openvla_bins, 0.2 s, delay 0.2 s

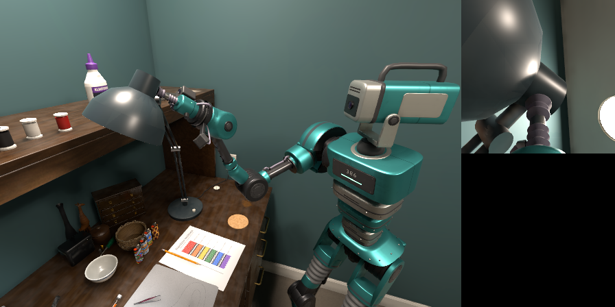R -153 -129 444, -69 -30 -65, 72 -34 -60, 40. Camera 737, 1 -91 -42

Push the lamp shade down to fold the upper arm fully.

128 128 128 128 128 128 0
